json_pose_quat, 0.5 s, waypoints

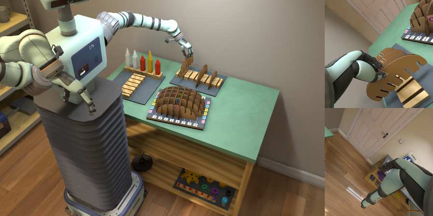R 334 -351 601, 0 0 -100, 100 0 0, 81, tips 13 -10 103, 18 89 104, 3 90 105. L 254 691 160, 11 -1 -99, -99 0 -11, 1, tips 13 -35 104, 19 -48 105, 2 -48 106. Base. Camera 858 -839 1190, -34 66 -67, 89 45 0
{"right": {"position": [0.334, -0.351, 0.601], "rotation": [0.000, 0.707, 0.707, -0.002], "gripper": 0.081, "thumb": [0.013, -0.010, 0.103], "index": [0.018, 0.089, 0.104], "middle": [0.003, 0.090, 0.105]}, "left": {"position": [0.254, 0.691, 0.160], "rotation": [0.036, -0.706, 0.706, -0.040], "gripper": 0.001, "thumb": [0.013, -0.035, 0.104], "index": [0.019, -0.048, 0.105], "middle": [0.002, -0.048, 0.106]}, "base": [0.000, 0.000, 0.000]}

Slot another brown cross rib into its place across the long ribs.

{"right": {"position": [0.335, -0.352, 0.601], "rotation": [-0.001, 0.707, 0.707, 0.000]}, "left": {"position": [0.299, 0.666, 0.219], "gripper": 0.000, "thumb": [0.015, -0.052, 0.096], "index": [0.017, -0.038, 0.100], "middle": [0.003, -0.042, 0.103]}}
